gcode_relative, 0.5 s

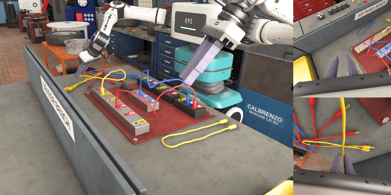R 552 -379 941, 31 -57 -76, 88 48 0, 14. L 482 384 1133, 51 -23 -83, -41 -91 0, 30. Base. Camera 896 838 1342, -49 -77 -41, -85 53 1

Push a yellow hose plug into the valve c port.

T1 G91 G1 X-3.3 Y5.7 Z45.3 A17.7 B9.4 C1.5 S0.0
